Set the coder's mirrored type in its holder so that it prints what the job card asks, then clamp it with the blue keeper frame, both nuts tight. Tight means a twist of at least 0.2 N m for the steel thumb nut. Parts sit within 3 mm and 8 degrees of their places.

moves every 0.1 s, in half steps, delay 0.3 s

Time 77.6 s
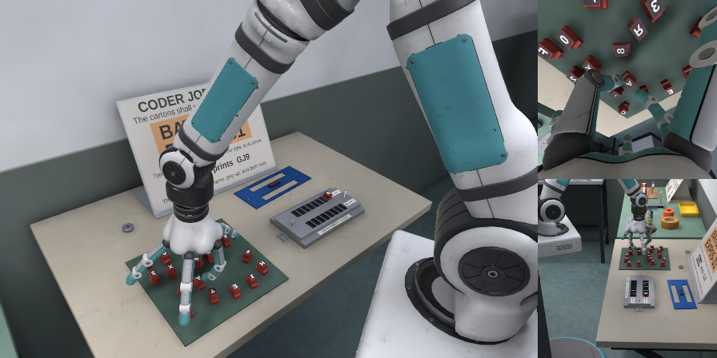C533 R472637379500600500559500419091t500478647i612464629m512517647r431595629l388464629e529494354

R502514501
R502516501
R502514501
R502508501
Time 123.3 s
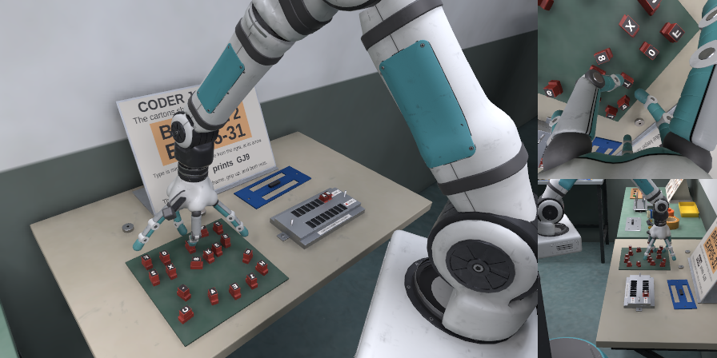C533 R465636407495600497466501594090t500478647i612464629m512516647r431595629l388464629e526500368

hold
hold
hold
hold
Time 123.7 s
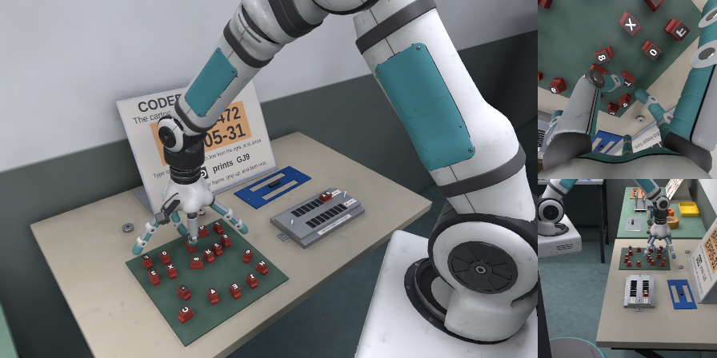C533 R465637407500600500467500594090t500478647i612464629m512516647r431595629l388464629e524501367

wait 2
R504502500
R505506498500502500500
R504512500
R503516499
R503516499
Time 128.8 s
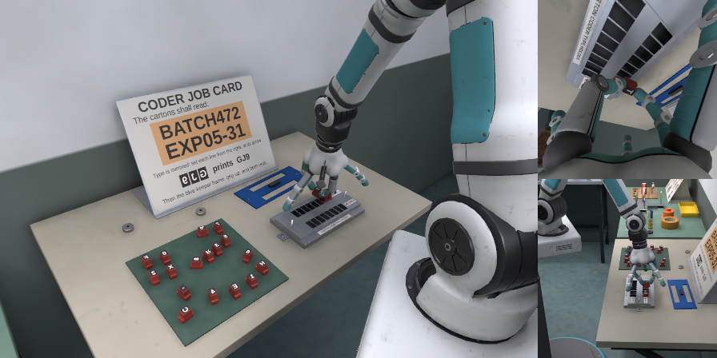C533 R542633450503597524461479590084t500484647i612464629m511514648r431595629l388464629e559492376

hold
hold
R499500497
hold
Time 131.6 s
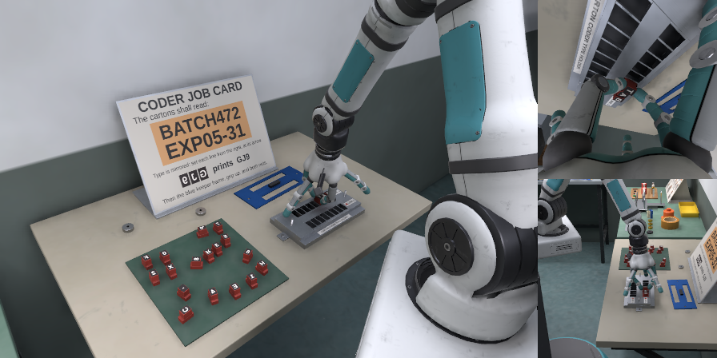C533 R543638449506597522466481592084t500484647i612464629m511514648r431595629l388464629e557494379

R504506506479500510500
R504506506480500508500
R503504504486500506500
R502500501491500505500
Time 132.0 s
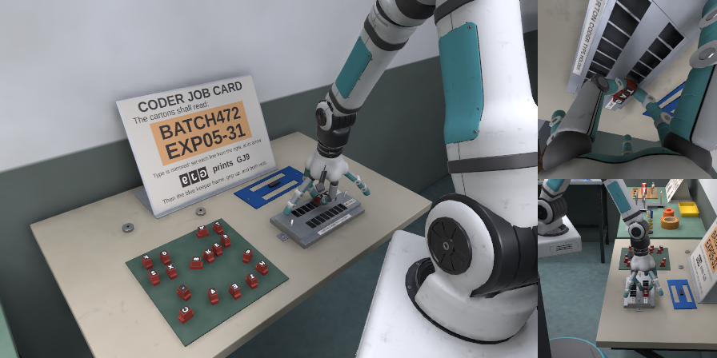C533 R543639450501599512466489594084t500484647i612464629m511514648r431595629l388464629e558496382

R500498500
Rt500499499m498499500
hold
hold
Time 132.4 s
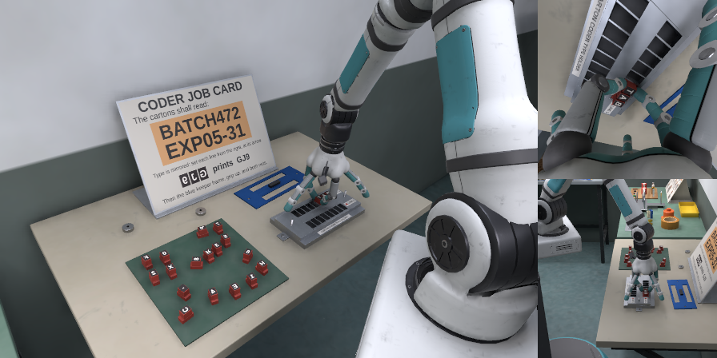C533 R543639451498600504467495594084t500484647i612464629m511514648r431595629l388464629e559497386

Rt500498499m500502500
hold
hold
Rt500497500m502501500
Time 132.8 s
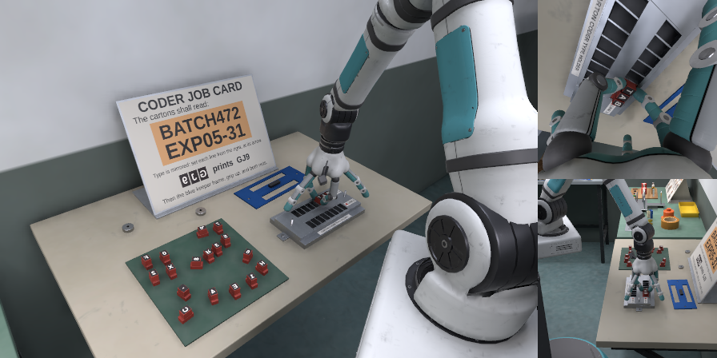C533 R543639451498600504467495594085t500483646i612464629m510514649r431595629l388464629e559497386

Rt500496501
Rm502501500
hold
Rm501501500
Rm501501500
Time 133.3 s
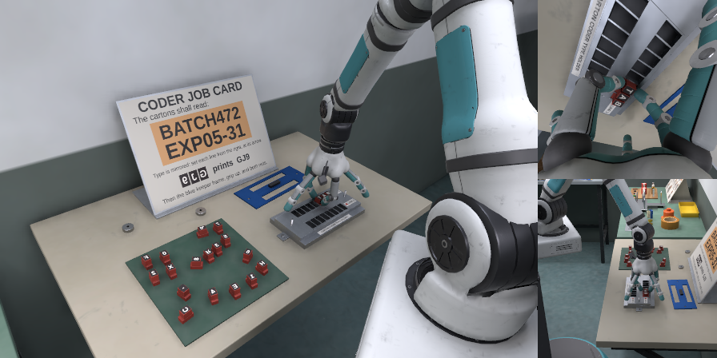C533 R543639451498600504467495594089t500479646i612464629m511516648r431595629l388464629e559497386

Rm501501500
Rm501501500
hold
R501496498
R497474492500502500500
R489454481500506500500
R465462454500520500500
R440484423499534502500
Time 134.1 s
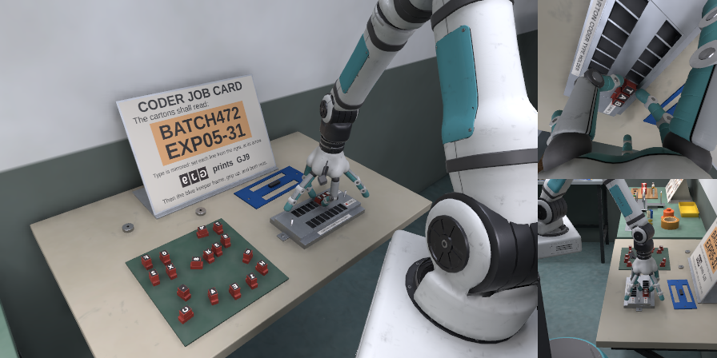C533 R543639450498600504467495594092t500478646i612464629m513518648r431595629l388464629e559496384

R424496405497540501500
R421498398497544501500
R420500396497546501500
R420500396496546503500
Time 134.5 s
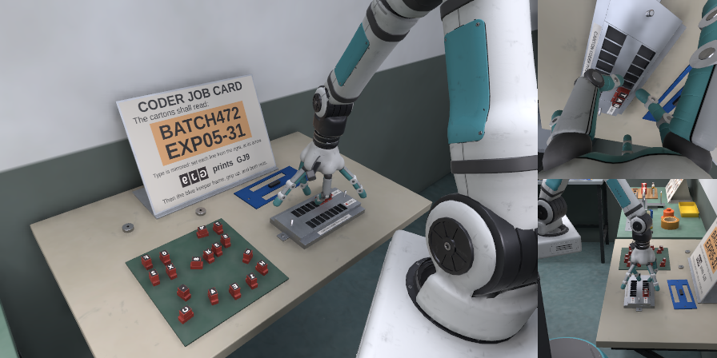C533 R534632439498600504485495599092t500478646i612464629m513518649r431595629l388464629e556491373

R419500398496544503500
R419500398496544503500
R420500396496546503500
R420500396496546503500
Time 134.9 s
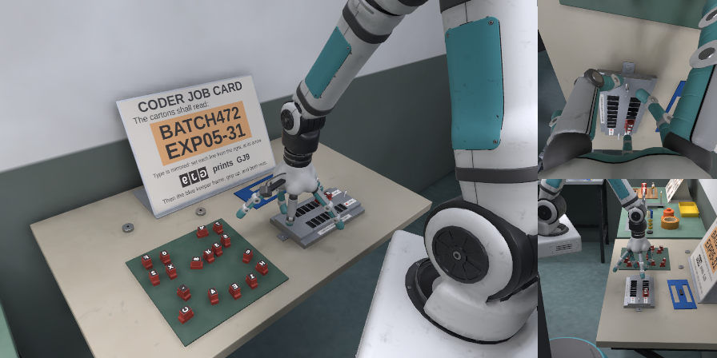C533 R514633414499600503522497597092t500478646i612464629m513518649r431595629l388464629e550488363

R419500398497544501500
R419500398497544501500
R419500398496546503500
R421502398496546503500
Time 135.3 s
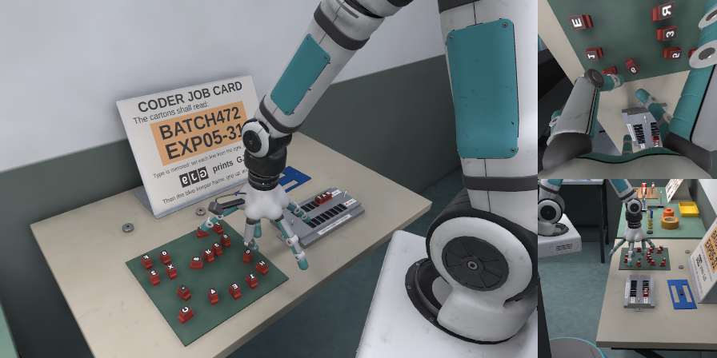C533 R499633394500600503550498587092t500478646i612464629m513518649r431595629l388464629e544487355

R423504402496544503500
R430506412496538500500
R449514437497528501500
R468522460497518501500
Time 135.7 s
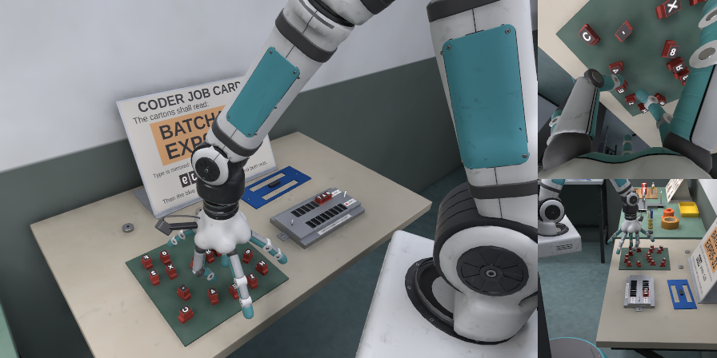C533 R481633372500600502576499565092t500478646i612464629m513518649r431595629l388464629e536489348

R486516482
R497504496498502504500
hold
hold
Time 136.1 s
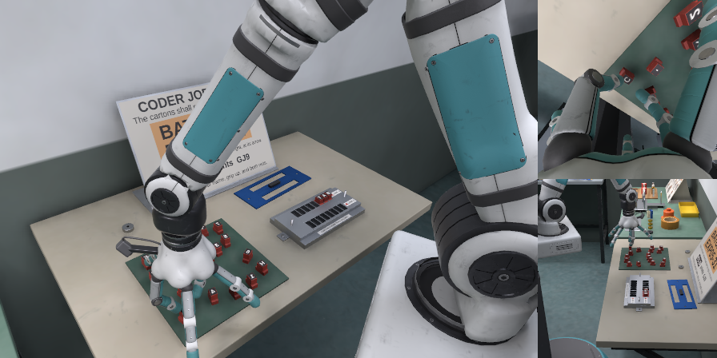C533 R471637360501600501587499550092t500478646i612464629m513518649r431595629l388464629e529492345

hold
hold
R502498501
hold
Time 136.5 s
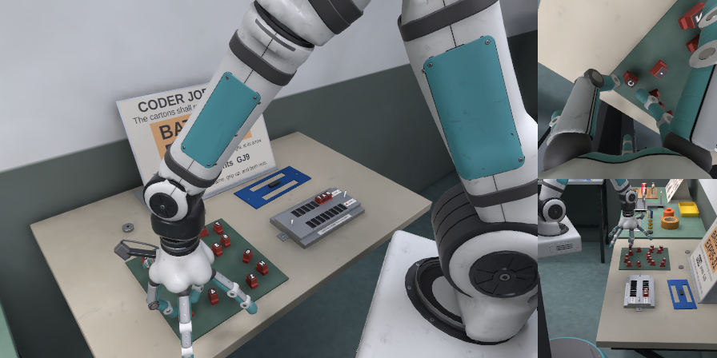C533 R471637360500600500587500549092t500478646i612464629m513518649r431595629l388464629e530492346

R504498502
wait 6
R504500504500498500500
R504504506
R504512506498498499500
R503516504
R502516501
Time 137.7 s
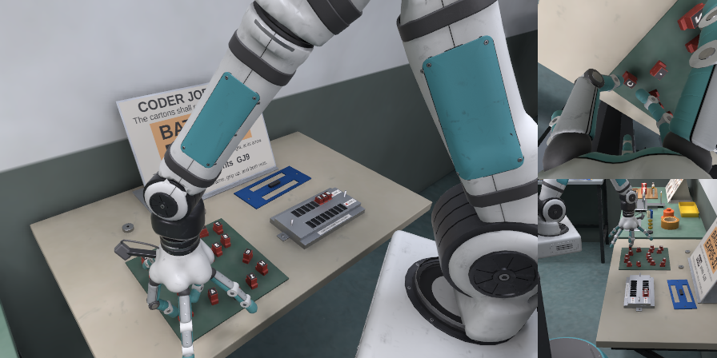C533 R471638360500600500586500550092t500478646i612464629m513518649r431595629l388464629e529492346

R503512499
R504508500
R504504502
hold
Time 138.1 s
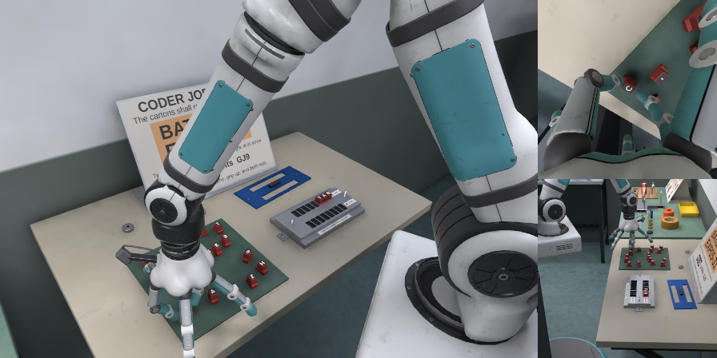C533 R471641360500600499586500551092t500478646i612464629m513518649r431595629l388464629e526494347

hold
hold
Rt500503500m499499500
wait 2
Rt500503500m499499500
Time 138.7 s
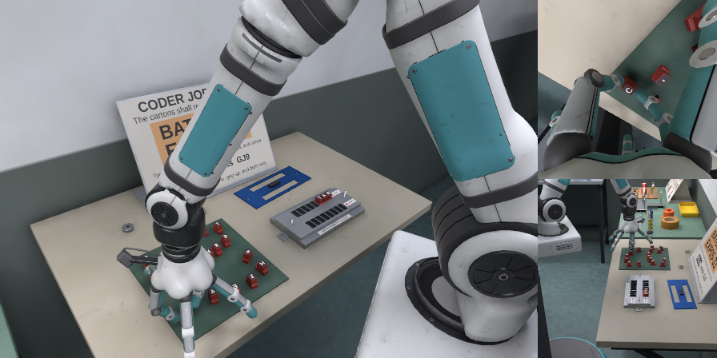C533 R471642361500600499586500551091t500478647i612464629m513518649r431595629l388464629e526494347

Rm499499500
Rt500503500m499499500
Rm499499500
Rm499499500
Rm499498500
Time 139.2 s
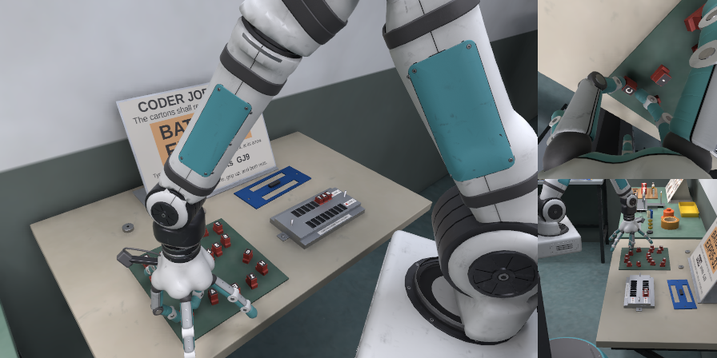C533 R471642361500600500586500551087t500482647i612464629m512516649r431595629l388464629e526494347

hold
Rm499498499
Rm498498499
Rm498498499
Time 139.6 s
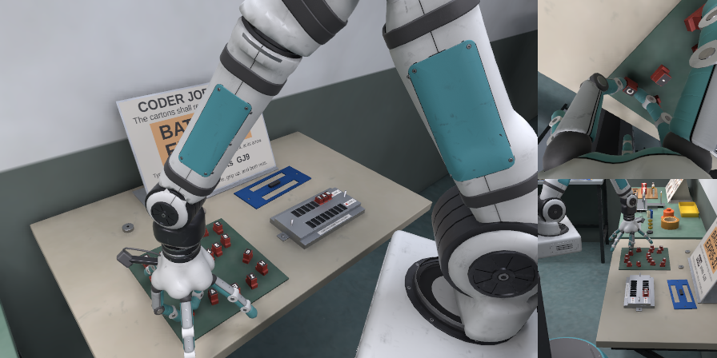C533 R471642361500600500586500551085t500484647i612464629m511515649r431595629l388464629e526494347

hold
hold
Rm500497500
hold
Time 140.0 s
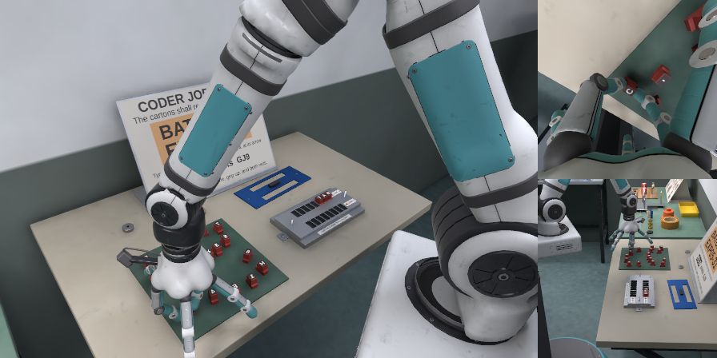C533 R471642361500600500586500551085t500484647i612464629m510514648r431595629l388464629e526494347

Rt500501500
Rm499496498
R502484501
R502460501
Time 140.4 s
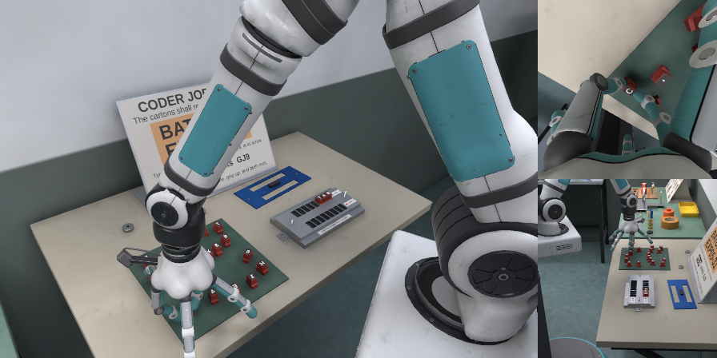C533 R471642361500600500586500551084t500483647i612464629m510513649r431595629l388464629e526494347

R512444512502494501500
R530444535504484500500
R550458561505472498500
R568478583506460496500
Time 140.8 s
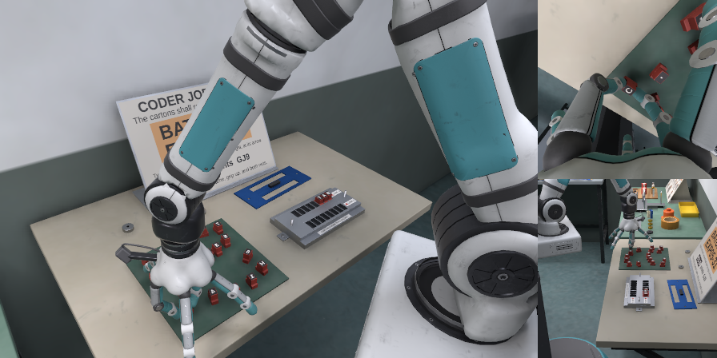C533 R471637361500600500586500551084t500483647i612464629m510512648r431595629l388464629e532491346

R577494598506454496500
R581498602509452495500
R583500603510452494500
R583500603510450494500
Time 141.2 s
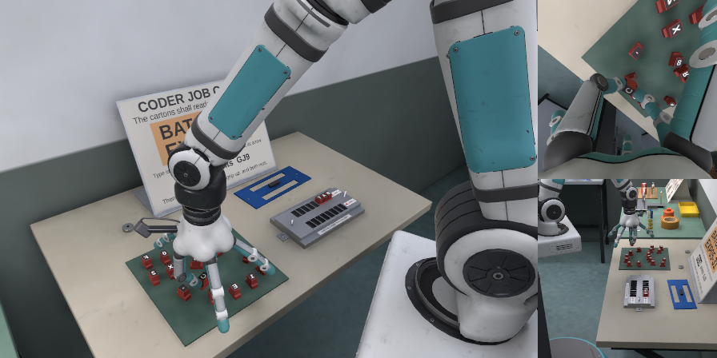C533 R483629375501600504571497570084t500483647i612464629m510512648r431595629l388464629e542487349

R585500604510450494500
R585500604508450493500
R585500604509452491500
R582500605510452489500
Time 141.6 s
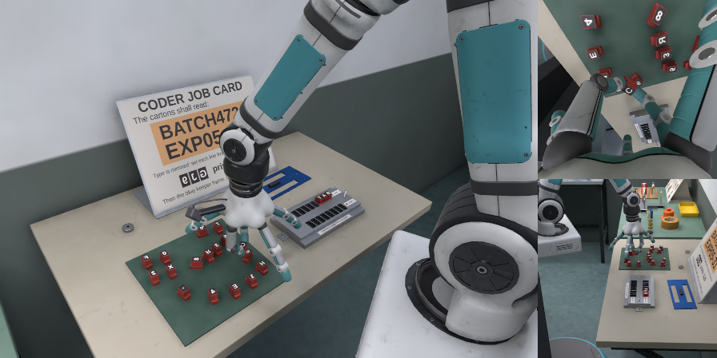C533 R500630397501600510541491591084t500483647i612464629m510512648r431595629l388464629e549486354

R583500603510450489500
R583500603510450489500
R581500602510452489500
R577502598508456488500
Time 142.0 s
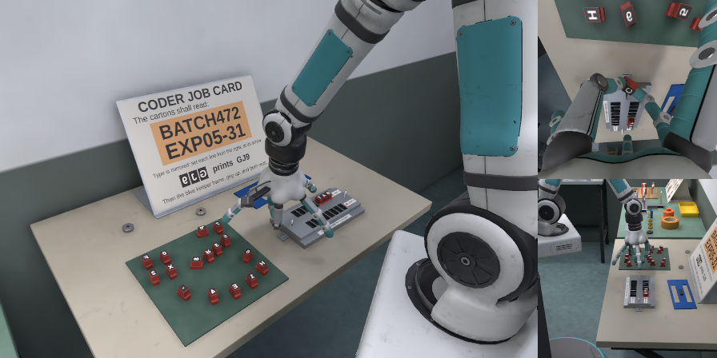C533 R518630420502599516505484599084t500483647i612464629m510512648r431595629l388464629e553487361

R564506583508464488500
R547514559506474492500
R526514533504484496500
R512508512
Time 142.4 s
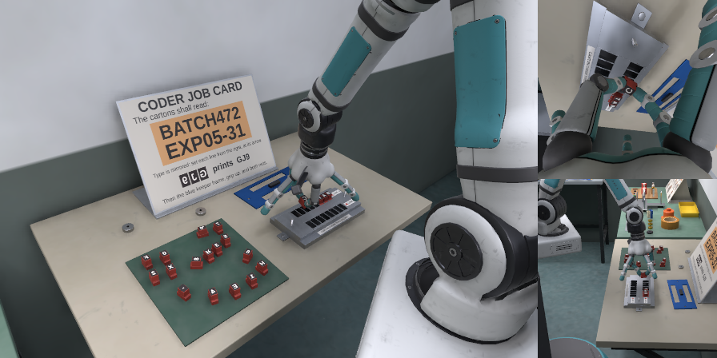C533 R536631443503597522468480592084t500483647i612464629m510512648r431595629l388464629e557489370

hold
R500498500501500498500
hold
hold
